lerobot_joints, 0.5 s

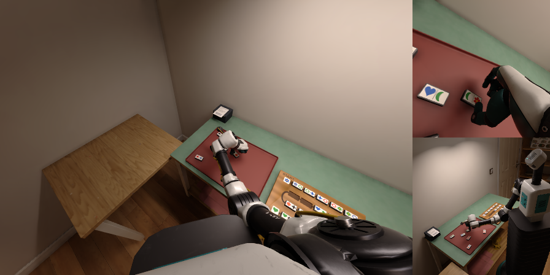R joints 22 -2 67 -38 -79 76, 514 -310 43, -1 0 -100, 32 -95 0, 20, tips 17 22 107, 17 72 107, 7 44 74, -10 40 66, -22 39 59. Torso joints 443. Base. Camera 69 -20 744, 64 -14 -75, -21 -98 0
{"j1.pos": 22.2, "j2.pos": -2.0, "j3.pos": 66.5, "j4.pos": -37.7, "j5.pos": -78.5, "j6.pos": 76.3, "grip.pos": 21, "thumb_x.pos": 16.8, "thumb_y.pos": 22.4, "thumb_z.pos": 106.6, "index_x.pos": 17.0, "index_y.pos": 71.6, "index_z.pos": 107.4, "middle_x.pos": 6.6, "middle_y.pos": 43.7, "middle_z.pos": 74.3, "ring_x.pos": -9.9, "ring_y.pos": 40.0, "ring_z.pos": 65.7, "little_x.pos": -21.6, "little_y.pos": 39.2, "little_z.pos": 59.3, "t1.pos": 443.3, "forward.pos": 0.0, "left.pos": 0.0, "turn_left.pos": 0.0}

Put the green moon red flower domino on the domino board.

{"j1.pos": 22.2, "j2.pos": -2.2, "j3.pos": 60.1, "j4.pos": -38.9, "j5.pos": -72.8, "j6.pos": 80.4, "grip.pos": 14, "thumb_x.pos": 16.8, "thumb_y.pos": 27.6, "thumb_z.pos": 106.6, "index_x.pos": 17.0, "index_y.pos": 68.1, "index_z.pos": 107.4, "middle_x.pos": 5.6, "middle_y.pos": 43.7, "middle_z.pos": 74.2, "ring_x.pos": -9.9, "ring_y.pos": 40.0, "ring_z.pos": 66.7, "little_x.pos": -21.4, "little_y.pos": 39.3, "little_z.pos": 59.3, "t1.pos": 443.3, "forward.pos": 0.0, "left.pos": 0.1, "turn_left.pos": 0.0}
